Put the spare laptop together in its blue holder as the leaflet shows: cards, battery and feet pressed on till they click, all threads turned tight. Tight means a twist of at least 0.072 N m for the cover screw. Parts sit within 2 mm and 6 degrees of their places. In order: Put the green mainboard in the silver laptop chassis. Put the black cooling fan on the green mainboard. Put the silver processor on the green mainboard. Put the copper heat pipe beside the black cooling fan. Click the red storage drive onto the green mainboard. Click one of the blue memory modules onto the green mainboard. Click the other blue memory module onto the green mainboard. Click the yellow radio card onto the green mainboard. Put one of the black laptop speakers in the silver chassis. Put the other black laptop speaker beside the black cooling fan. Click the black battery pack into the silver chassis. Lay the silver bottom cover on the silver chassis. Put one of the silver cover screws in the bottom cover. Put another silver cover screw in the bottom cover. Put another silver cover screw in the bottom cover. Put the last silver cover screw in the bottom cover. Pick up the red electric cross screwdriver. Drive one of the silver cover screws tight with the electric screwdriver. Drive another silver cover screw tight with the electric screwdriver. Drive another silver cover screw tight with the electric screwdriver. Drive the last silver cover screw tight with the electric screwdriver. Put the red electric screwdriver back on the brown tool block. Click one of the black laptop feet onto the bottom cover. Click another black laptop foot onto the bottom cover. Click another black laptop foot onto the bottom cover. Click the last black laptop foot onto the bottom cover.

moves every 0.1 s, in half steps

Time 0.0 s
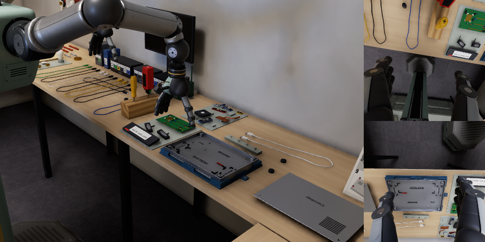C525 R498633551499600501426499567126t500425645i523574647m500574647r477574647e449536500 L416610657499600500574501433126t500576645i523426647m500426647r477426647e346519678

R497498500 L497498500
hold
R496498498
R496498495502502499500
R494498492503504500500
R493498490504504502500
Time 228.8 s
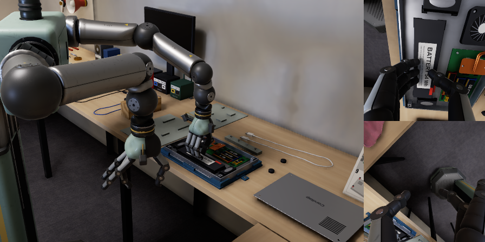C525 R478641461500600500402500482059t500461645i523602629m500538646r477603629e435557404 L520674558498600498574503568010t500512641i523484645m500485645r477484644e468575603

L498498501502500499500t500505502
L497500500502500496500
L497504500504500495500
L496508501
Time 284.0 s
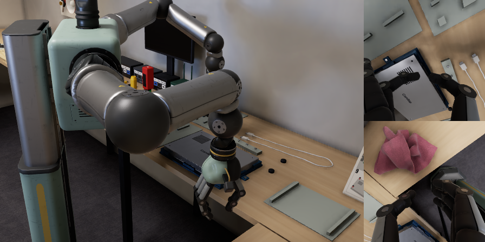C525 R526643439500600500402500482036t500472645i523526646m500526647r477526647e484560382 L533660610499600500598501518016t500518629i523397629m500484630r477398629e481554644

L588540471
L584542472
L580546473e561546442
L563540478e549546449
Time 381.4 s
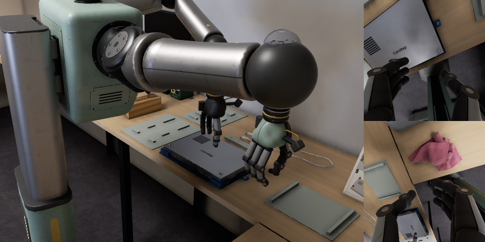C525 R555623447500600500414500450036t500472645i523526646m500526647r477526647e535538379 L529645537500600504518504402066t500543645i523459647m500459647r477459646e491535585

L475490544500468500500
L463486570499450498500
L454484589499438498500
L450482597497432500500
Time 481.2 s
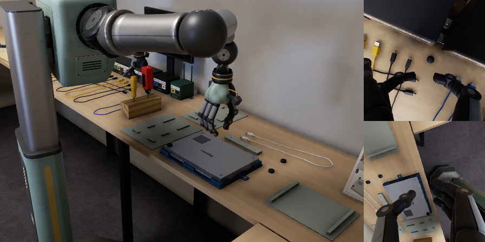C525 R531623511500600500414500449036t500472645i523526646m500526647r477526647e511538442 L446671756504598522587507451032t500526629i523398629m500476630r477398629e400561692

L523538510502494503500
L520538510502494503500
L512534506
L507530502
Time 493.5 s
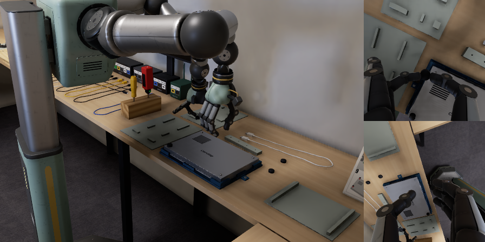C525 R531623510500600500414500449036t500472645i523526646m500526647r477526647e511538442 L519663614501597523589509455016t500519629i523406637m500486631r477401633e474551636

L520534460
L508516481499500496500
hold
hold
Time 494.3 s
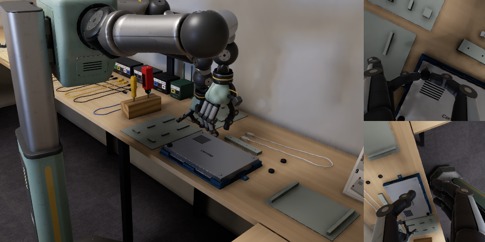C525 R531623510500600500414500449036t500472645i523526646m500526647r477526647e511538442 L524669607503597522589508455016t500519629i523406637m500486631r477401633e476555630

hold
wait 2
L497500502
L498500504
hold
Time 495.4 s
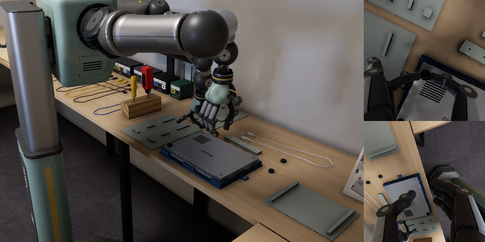C525 R531623510500600500414500449036t500472645i523526646m500526647r477526647e511538442 L524671607503597522589508455016t500519629i523406637m500486631r477401633e476556630

L498522501e499530496
L497512500e497528502
L496510501i500496496r500499499
L498508501
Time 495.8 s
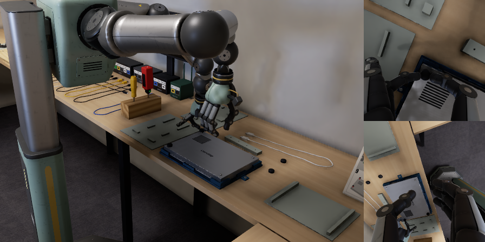C525 R531623510500600500414500449036t500472645i523526646m500526647r477526647e511538442 L524675608503597522589508455016t500519629i523404635m500486631r477401633e475561630

Li500496497
L497500500
hold
hold
hold
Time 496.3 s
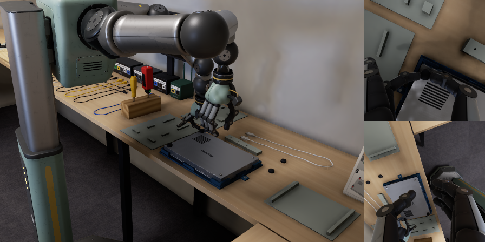C525 R531623510500600500414500449036t500472645i523526646m500526647r477526647e511538442 L524675607503597522589508455016t500519629i523402633m500486631r477403634e475562630

L497498500
L496500498
L496502498
L497504500e501512494
Le499518498
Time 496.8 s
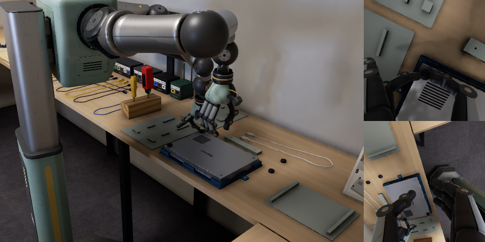C525 R531623510500600500414500449036t500472645i523526646m500526647r477526647e511538442 L524676607503597522589508455016t500519629i523401633m500486631r477403634e475563630

L497504502
hold
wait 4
Lm500501500r500499499
L497498502t500500501i500499500m500501500r500499500
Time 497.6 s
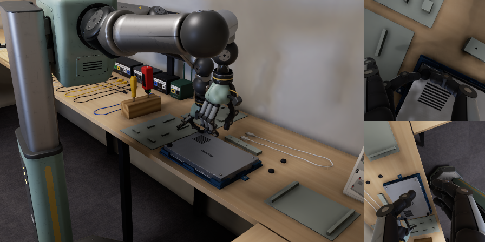C525 R531623510500600500414500449036t500472645i523526646m500526647r477526647e511538442 L524676607503597522589507455016t500519629i523401633m500486631r477403634e475564630

L497494502t500501500m500499500
L497492502498500501500r500499499
L498490501490500503500t500502500i500500501m500498500r500500501
L498488501480500503500t500504500i500499500m500495500r500499499
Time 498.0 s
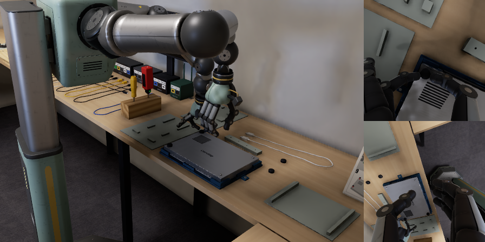C525 R531623510500600500414500449036t500472645i523526646m500526647r477526647e511538442 L524675607502598519589507455017t500520629i523401632m500485631r477402633e474563632

L497492502472500503500t500502500i500498498r500497497
L496498505470498503500i500497498r500496497
L497500502478500501500r500496497
L497498500i500498498r500496497
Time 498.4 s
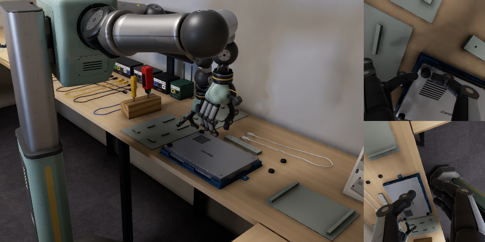C525 R531623511500600500414500449036t500472645i523526646m500526647r477526647e511538442 L524675607500600501589500455024t500522629i523398630m500481631r477401632e470563642

Lr500497497
Li500498498
hold
Li500497497
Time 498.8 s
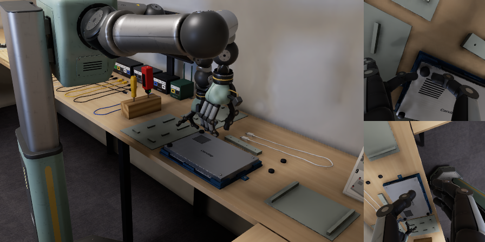C525 R531623510500600500414500449036t500472645i523526646m500526647r477526647e511538442 L524674607500600500589500454024t500522629i523400632m500480631r477398630e470563642

Lt500498500m500502500r500499499
Lt500495500m500505500
L496498498t500495500
Lt500496500m500505500
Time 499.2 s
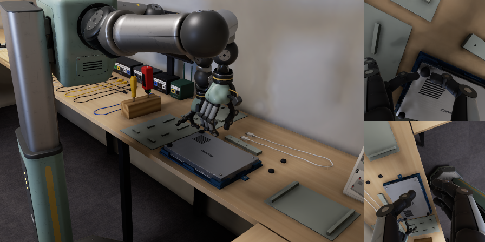C525 R531623510500600500414500449036t500472645i523526646m500526647r477526647e511538442 L524674607500600500589500454019t500520629i523401632m500483631r477398629e470563642

Lt500497500m500505500
L497500500t500497500m500505500
Lt500497500m500505500
L498502501t500496500m500505500
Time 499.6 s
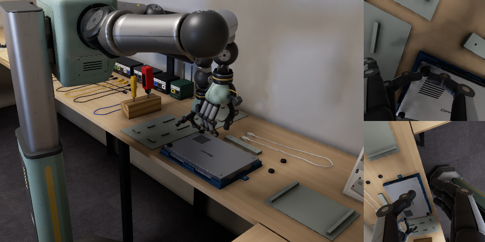C525 R531623510500600500414500449036t500472645i523526646m500526647r477526647e511538442 L524675607500600500589500454009t500516629i523401632m500489631r477397629e470563642

Lt500496500m500505500
L497502500t500495500m500505500
L497504500t500495500m500504500
L496506501t500495500
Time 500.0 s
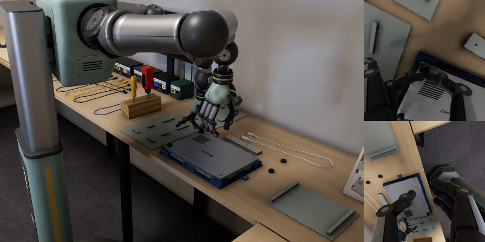C525 R531623510500600500414500449036t500472645i523526646m500526647r477526647e511538442 L524675606500600500589500454000t500511629i523401632m500495631r477397629e471564642

L496508501t500496500
L496514501t500496500
L496518501t500500499i500497497m500502499r500501501
L494522502t500501500i500498498r500502502
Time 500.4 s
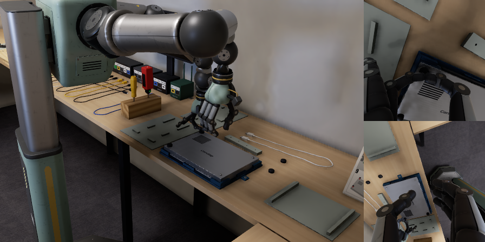C525 R531623510500600500414500449036t500472645i523526646m500526647r477526647e511538442 L524676606501600500589499454000t500508628i523401633m500495629r477398629e471564641

L494526502r500503503
L494528502i500498498m500501502r500503503
L494530502
L494530502
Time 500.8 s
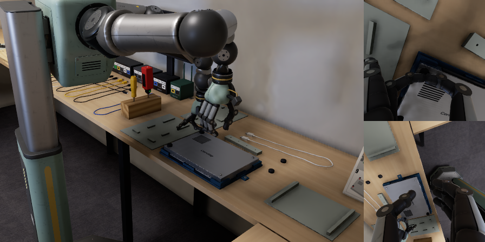C525 R530623510500600500414500449036t500472645i523526646m500526647r477526647e511538443 L524677606501600500589499454000t500509625i523403634m500496627r477400632e471565641

Lr500500499
hold
hold
L494518502
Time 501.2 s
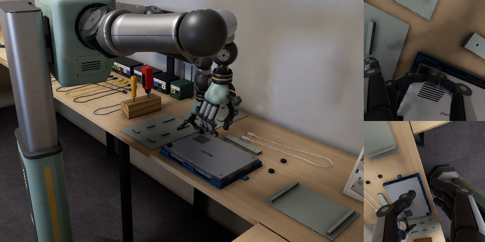C525 R531623510500600500414500449036t500472645i523526646m500526647r477526647e512538443 L524677606501600500589499454000t500509625i523404634m500495626r477404635e471565641

L492508503
L494500502
L494494502
L496492501
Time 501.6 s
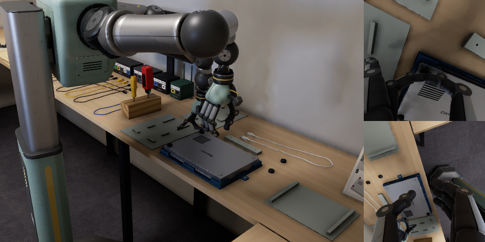C525 R531623510500600500414500449036t500472645i523526646m500526647r477526647e511538443 L524676607500600500589500454000t500510628i523404634m500496629r477404635e471564642

L496490501
hold
hold
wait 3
L497498502i500497498r500498498
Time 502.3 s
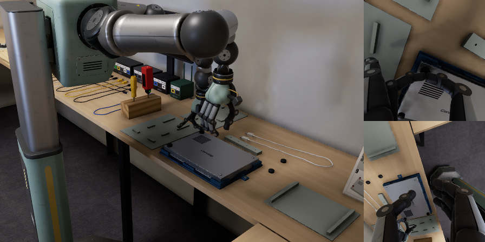C525 R531623510500600500414500449036t500472645i523526646m500526647r477526647e511538442 L524675607500600500589500454000t500511629i523404634m500495630r477404635e470564642

Lt500501500m500499500
Lt500506500i500496497m500491500
L496498501t500511501i500496496m500485500r500496497
Lt500512501i500496496m500485500r500495496
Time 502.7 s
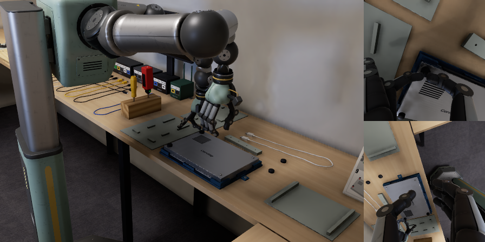C525 R531623510500600500414500449036t500472645i523526646m500526647r477526647e511538442 L523675607500600500589500454008t500515629i523400632m500489630r477406637e470564642

L498500501t500509500r500494496
L498504501t500505499i500497498
L496508501r500496496
L497508500i500496496r500495495
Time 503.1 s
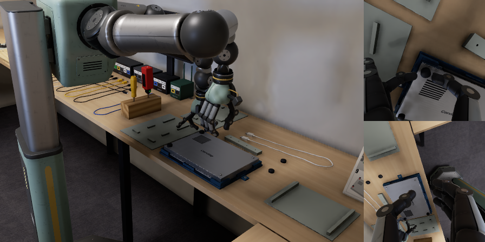C525 R531623510500600500414500449036t500472645i523526646m500526647r477526647e511538442 L523676607500600500589500454026t500523628i523400631m500479631r477402633e470564642

L497506500i500498498
L497504500
L498502501
hold
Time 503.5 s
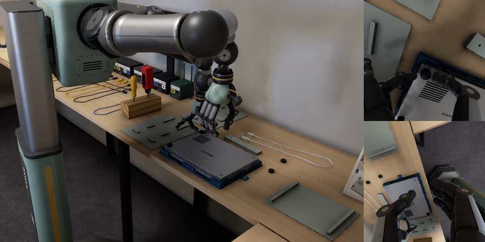C525 R531623510500600500414500449036t500472645i523526646m500526647r477526647e511538442 L523677607500600500589500454027t500524628i523398629m500479631r477398629e470565642

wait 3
Lt500498500m500502500
Lt500495500m500505500
hold
Lt500496500m500505500
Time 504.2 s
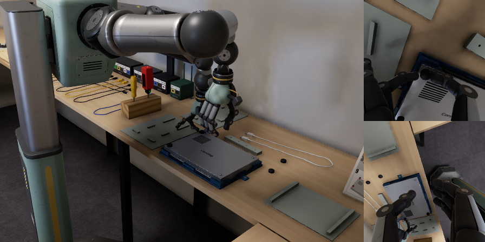C525 R531623510500600500414500449036t500472645i523526646m500526647r477526647e511538442 L524677607500600500589500454020t500520629i523397629m500483631r477398629e470565642

Lt500501500m500501499
L496500501t500501500i500503502m500501499r500501501
Lt500499499i500505504m500502499r500502502
Lt500499500i500505504
Lr500503503
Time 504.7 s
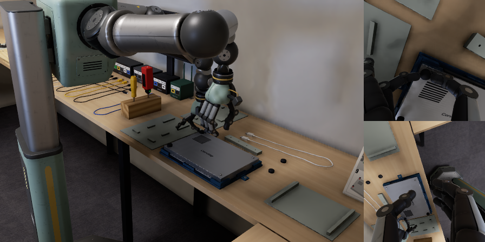C525 R531623510500600500414500449036t500472645i523526646m500526647r477526647e511538442 L524677607500600500589500454018t500521628i523401632m500485630r477399630e470565642

Li500503503r500503503
Lr500504503
Li500502502r500505504
hold
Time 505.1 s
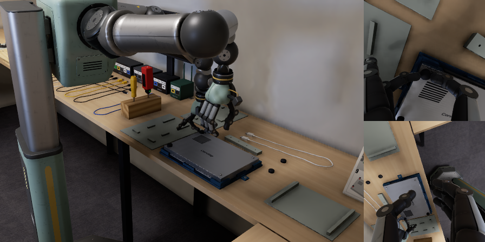C525 R531623510500600500414500449036t500472645i523526646m500526647r477526647e511538442 L524677607500600500589500454018t500521629i523404635m500485630r477404635e470565642

L496498501i500500499
L496496501i500499499
L498494501i500500499
L498492501i500501500
L497490500t500498499i500501501m500501500
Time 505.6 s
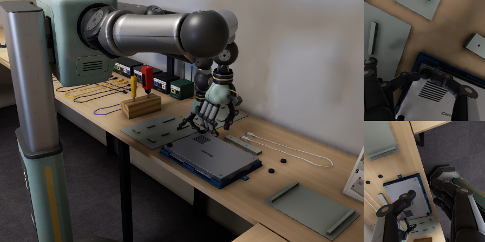C525 R531623510500600500414500449036t500472645i523526646m500526647r477526647e511538442 L524676607500600500589500454017t500520629i523405635m500486630r477405635e470565642

L497490500
L498490501t500498500i500492494m500500501r500492494
L497490502t500499500
L496492501t500499500i500497497m500501500r500497497
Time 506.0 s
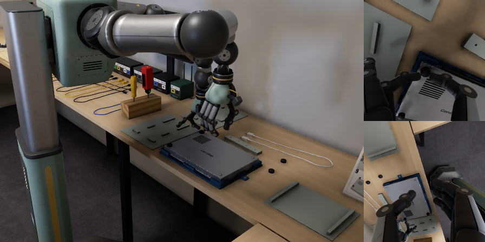C525 R531623510500600500414500449036t500472645i523526646m500526647r477526647e511538442 L523674607500600500589500454015t500519628i523400631m500486630r477399631e470564642

Lt500499500i500497498m500500501r500498498
Li500499499m500501500
Lt500498500i500501501m500502500r500498498
Lt500500501i500499499m500500499r500496497
Lt500498500i500499499m500499500
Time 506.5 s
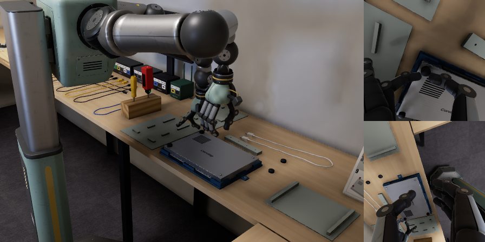C525 R531623510500600500414500449036t500472645i523526646m500526647r477526647e511538442 L523674607500600500589500454012t500517629i523399630m500487630r477401632e470563642

hold
hold
Lt500499500
Rt500494502i500509502m500506501r500509502
Rt500479505i500530503m500521504r500527504
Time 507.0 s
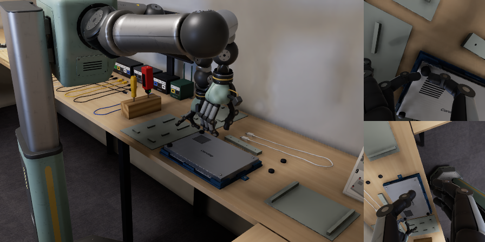C525 R531623510500600500414500449037t500472645i523527647m500526647r477527647e511538442 L523674607500600500589500454012t500516629i523397629m500486630r477397629e470563642

Rt500463503i500560493m500537502r500556495
Rt500459499i500565483m500541498r500564483
Ri500543485m500530496r500550479
Rt500480495r500527484
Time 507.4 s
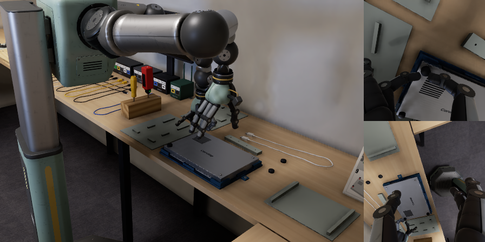C525 R531623510500600500414500449116t500434648i523593637m500568648r477591638e511538442 L523674607500600500589500454012t500516629i523397629m500486630r477397629e470563642

Ri500509493r500511492
Rt500495498r500505496
Rt500499499i500506495m500499500 L498496501
Rt500504500m500496500 L496478501
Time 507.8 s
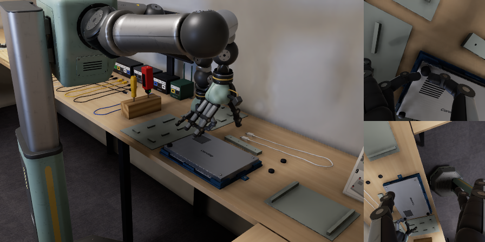C525 R531623510500600500414500449126t500426645i523601631m500573647r477602630e511538442 L523674607500600500589500454012t500516629i523397629m500486630r477397629e470563642

Rt500507500m500492500 L491458504500498500500
Rt500510500m500490500 L467446522500490500500
Rt500510499m500490499 L438446541500482500500
Rt500509499m500490499 L422448553500476500500
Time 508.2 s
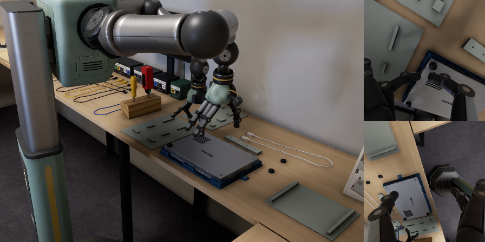C525 R531623510500600500414500449109t500435645i523602630m500562647r477601630e511538442 L517664611500600500592500461012t500516629i523397629m500486630r477397629e466557652

Rt500507499m500490499 L419450555500474500500
Rt500506500m500489500 L419452555498474501500
Rt500506500m500489500 L419454553498476501500
Rt500507500m500488497 L419454553500476500500
